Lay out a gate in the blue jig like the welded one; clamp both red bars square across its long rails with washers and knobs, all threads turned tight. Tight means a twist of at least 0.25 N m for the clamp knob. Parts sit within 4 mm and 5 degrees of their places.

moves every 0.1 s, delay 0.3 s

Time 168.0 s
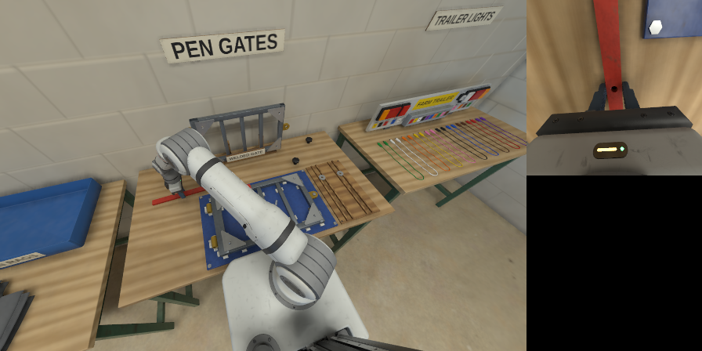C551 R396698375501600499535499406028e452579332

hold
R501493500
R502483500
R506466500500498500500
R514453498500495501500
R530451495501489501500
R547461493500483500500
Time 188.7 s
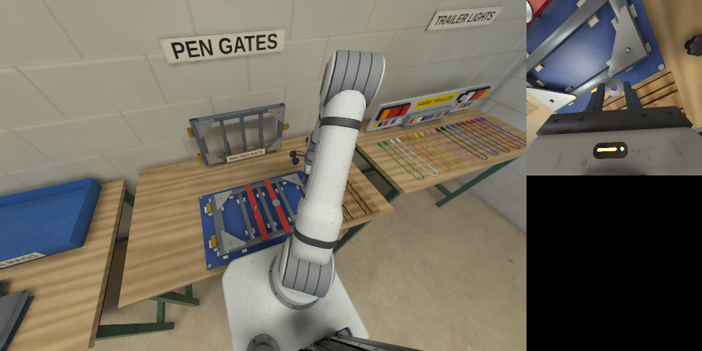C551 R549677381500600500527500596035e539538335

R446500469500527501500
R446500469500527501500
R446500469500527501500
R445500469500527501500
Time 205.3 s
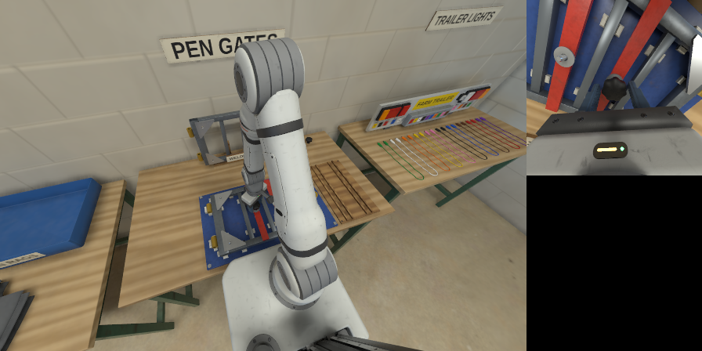C551 R492681348500600499455499411052e503532325

R500500500500438500500
R500500500500438500500
R500500499500438500500
R500500500500438500500
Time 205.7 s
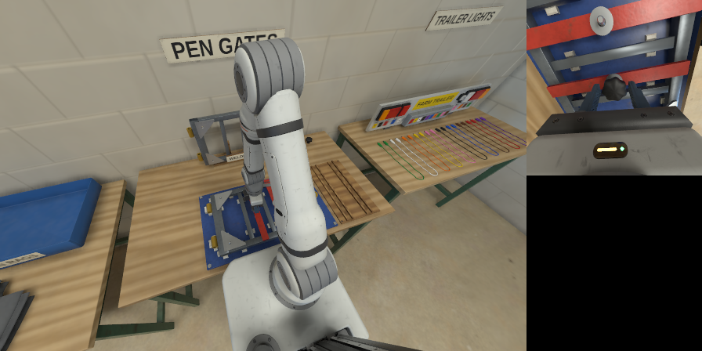C551 R492681348500600499531499405052e503532325

R500500500500438500500
R500500500500437500500
R500500500500437500500
R500499500500438500500
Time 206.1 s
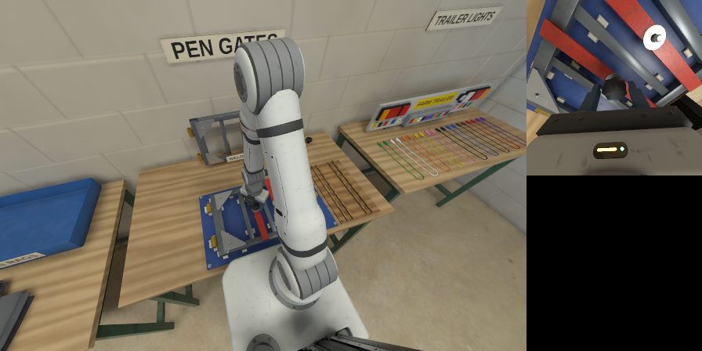C551 R492681348500600499593500464052e503532325

R501499500500438500500
R501500500500438500500
R500500500500438500500
R500500500500438500500
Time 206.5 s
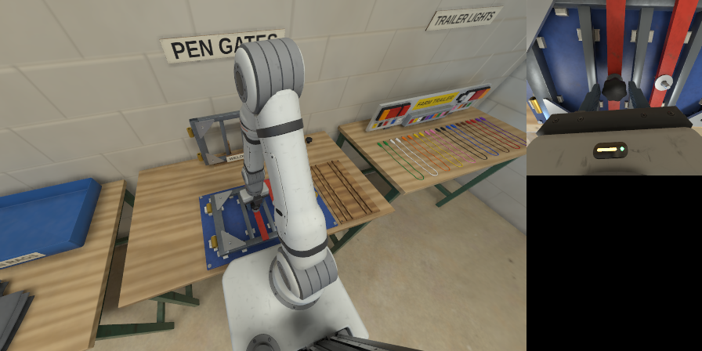C551 R492681348500600499580501559052e503532325

R500500500501437500500
R500500500501437500500
R500500500500438500500
R500500500500438500500
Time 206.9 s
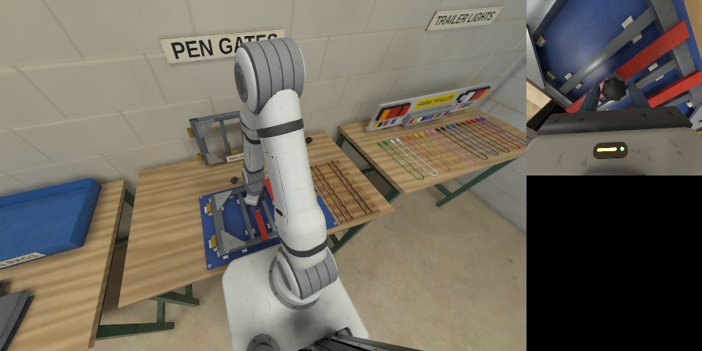C551 R492681348500600499505501600052e503532325

R500500500500438500500
R500499499500438500500
R500499500500438500500
R500500500500442500460
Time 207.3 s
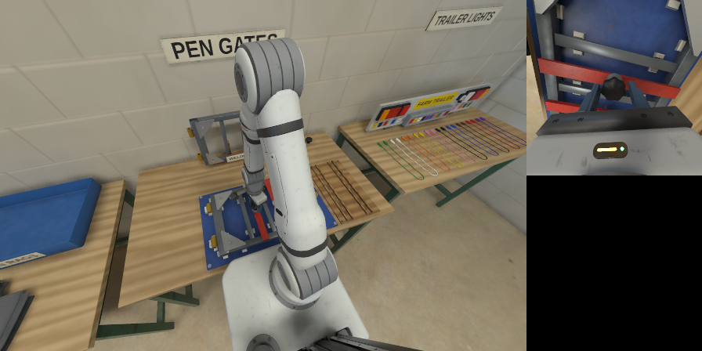C551 R492681348500600499425500566052e503532325

R500500500500462500460
R500500500500485500460
R500500500501498500460
R500500500501505500500
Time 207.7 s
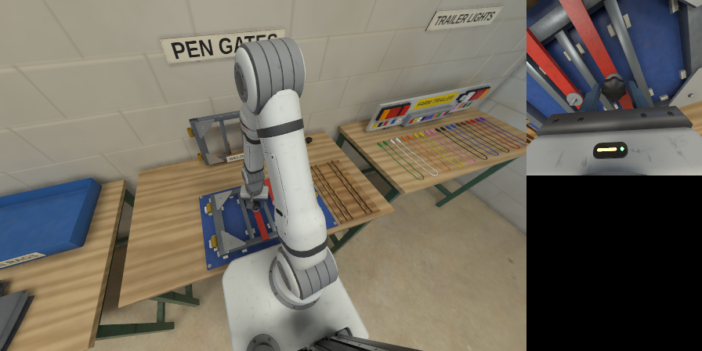C551 R492681348500600499400500497048e503532325

R500500500500525500500
R500500500500547500500
R500500500500559500500
R500500500500562500500
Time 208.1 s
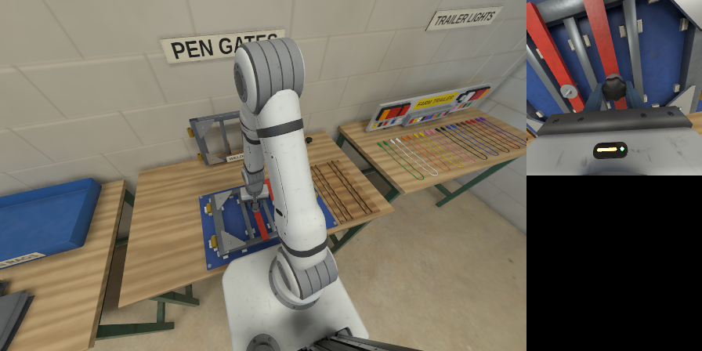C551 R492681348500600499401500489040e503532325

R500500500500563500500
R500500500500563500500
R499500500500562500500
R499500500500562500500
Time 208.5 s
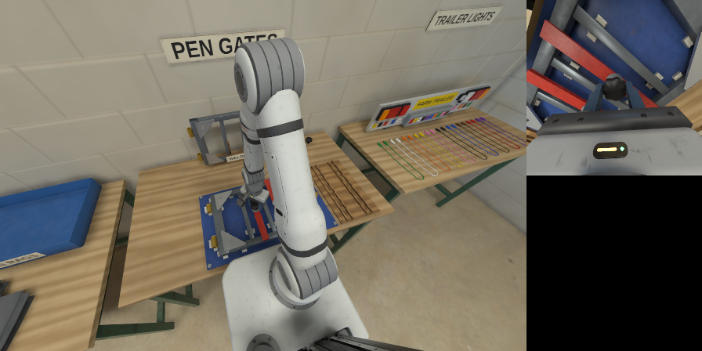C551 R492681348500600499425501566040e503532325

R499500500500562500500
R499500500500562500500
R499500500500563500500
R499500500500563500500
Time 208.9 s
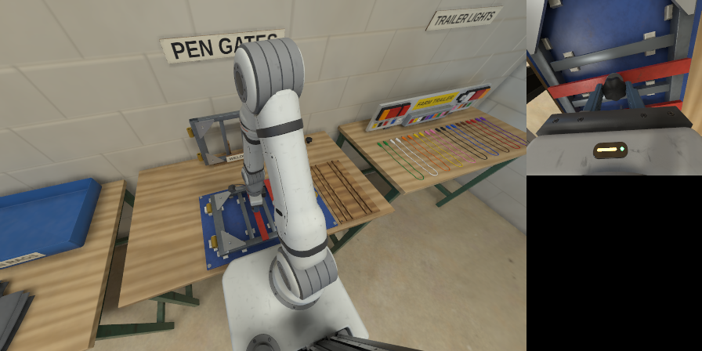C551 R492681348500600499504501600040e502532325

R499500500500562500500
R499500501500562500500
R499500501500562500500
R500500501500562500500
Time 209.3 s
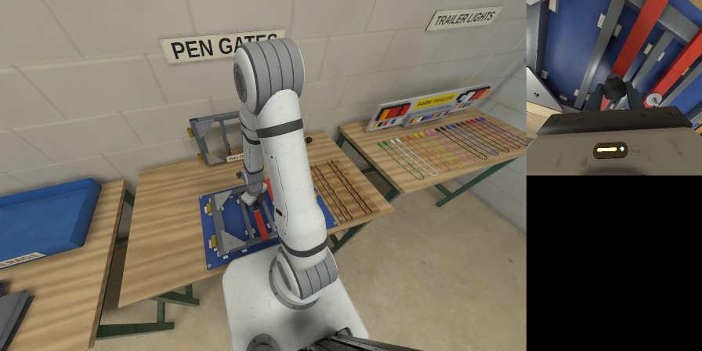C551 R492681348501600499580500560040e502532325

R500500501500562500500
R500500501500563500500
R500500501500563500500
R500500501500563500500
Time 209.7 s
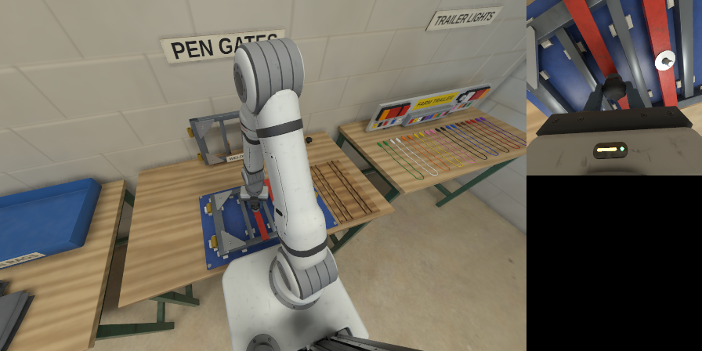C551 R492681348500600499597499476040e503533325

R500500501500562500500
R500500501500562500500
R500500500500562500500
R500500500500563500500
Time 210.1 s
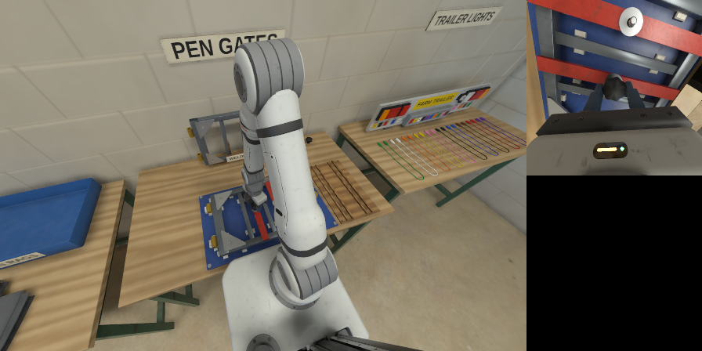C551 R492681348500600499542499409040e503533325

R500500500500563500500
R500500500500558500500
R500500500500537500500
R500500500500515500500
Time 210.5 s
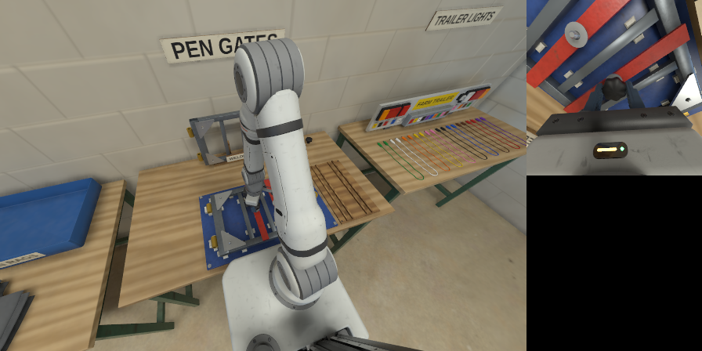C551 R492681348500600499466499406040e503533325

hold
hold
R500500500500500500511
hold
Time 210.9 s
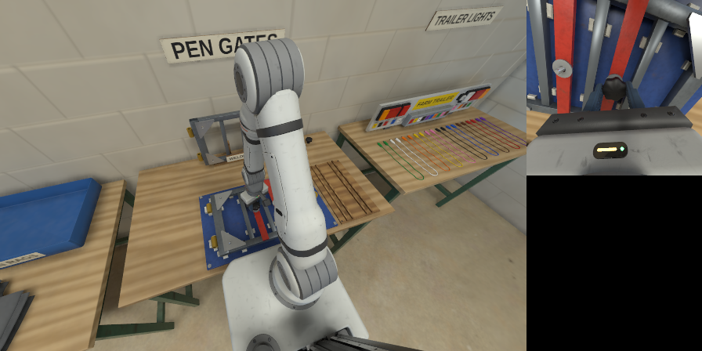C551 R492681348500600499421500438040e503533325

hold
hold
R500500500500496500500
R500500500500475500500
R500500500500453500500
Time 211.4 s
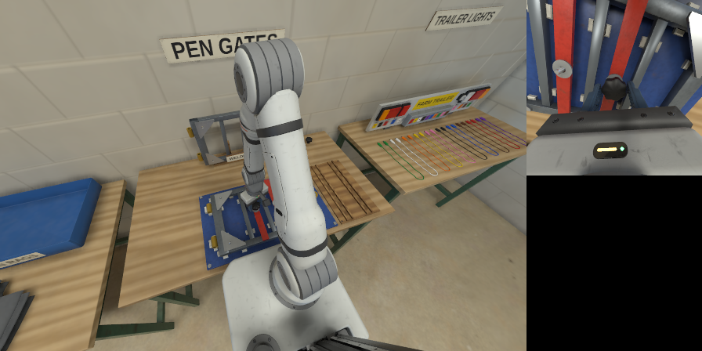C551 R492681348500600499421500438051e503533325

R500499500500441500500
R500499500500438500500
R500500500500437500500
R500500499500438500500
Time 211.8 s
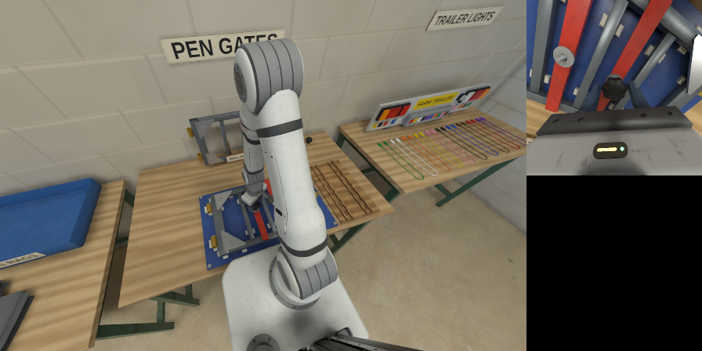C551 R492681348500600499455499411051e503533325

R500500500500438500500
R500500500500438500500
R500500500500438500500
R500500500500438500500
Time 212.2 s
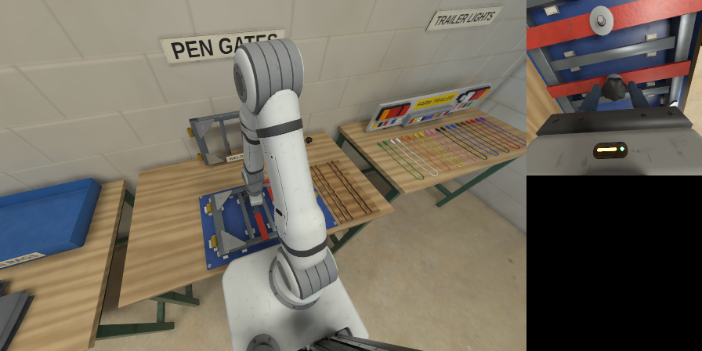C551 R492681348500600499531499405051e502533325

R500499500500438500500
R500500500500438500500
R500500500500438500500
R501500500500437500500
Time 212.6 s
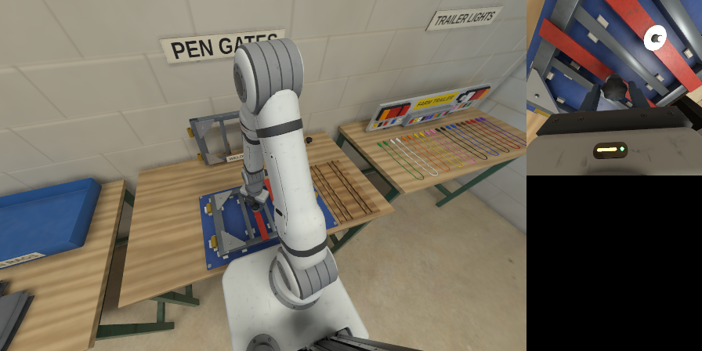C551 R492681348500600499597500475051e502533325

R501499500500437500500
R500500499500438500500
R500500500500438500500
R500500500500438500500
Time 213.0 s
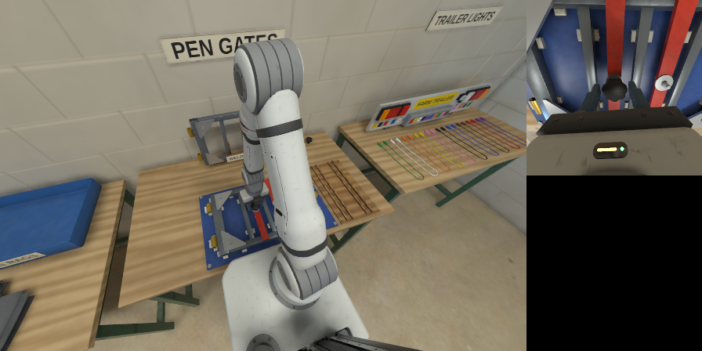C551 R492681348500600499580500560051e503533325

R500500500500438500500
R500500500500438500500
R500500500500437500500
R500499500501437500500
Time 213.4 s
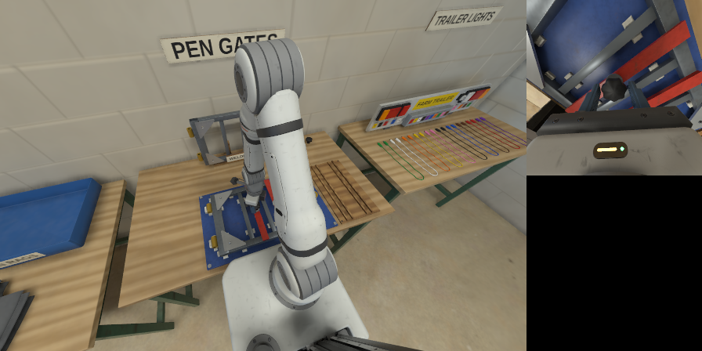C551 R492681348500600499505501600051e503533325

R500499500501438500500
R500500500500438500500
R500500500500438500500
R500500500500442500460
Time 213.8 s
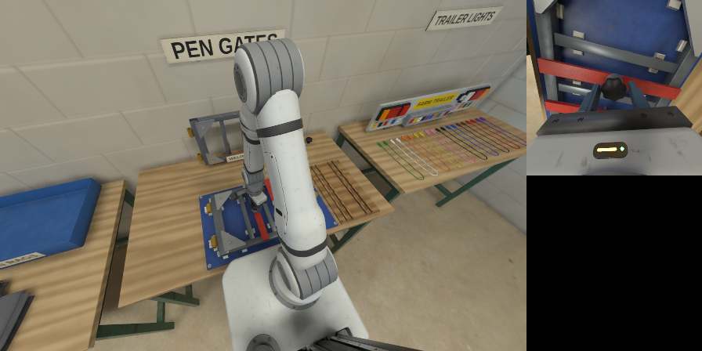C551 R492681348500600500425500566051e503532325

R500500500500463500460
R500500500500485500460
R500500500500497500460
R500500500500500500490
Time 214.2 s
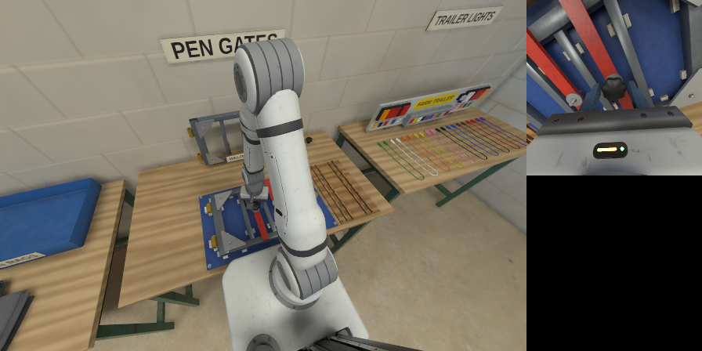C551 R492681348500600499401500489047e502533325

R500500500500501500490
R500500500500505500490
R500500500500525500500
R500500500500547500500
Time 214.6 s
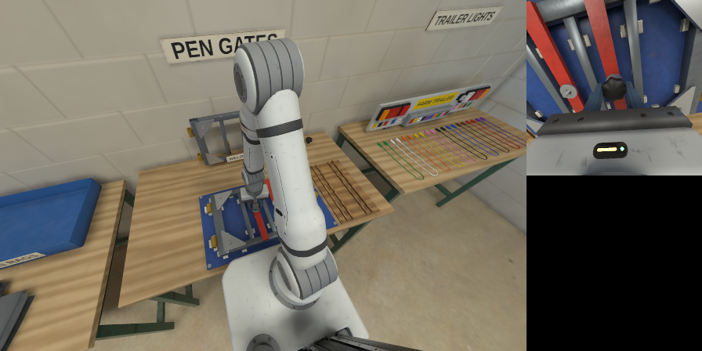C551 R492681348500600499401500483041e503533325

R500500500500559500500
R500500500500562500500
R500500500500563500500
R500500500500563500500
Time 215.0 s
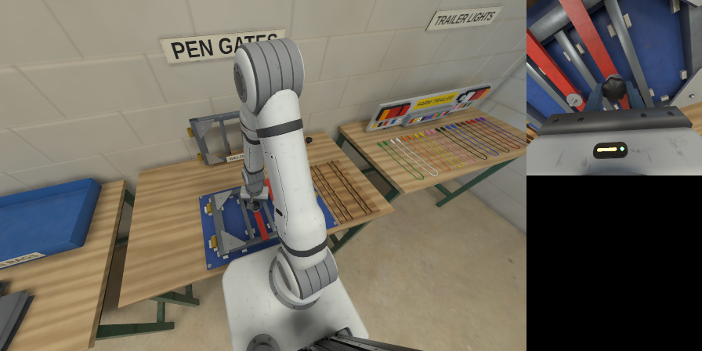C551 R492681348500600499404500527041e503533325

R500500500500562500500
R499500500500562500500
R499500500500562500500
R499500500500562500500
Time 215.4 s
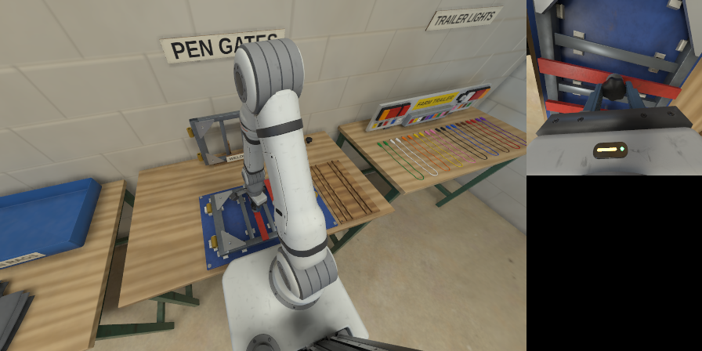C551 R492681348500600499461501592041e503533325

R499500500500562500500
R499500500500563500500
R499500500500563500500
R499500500500562500500
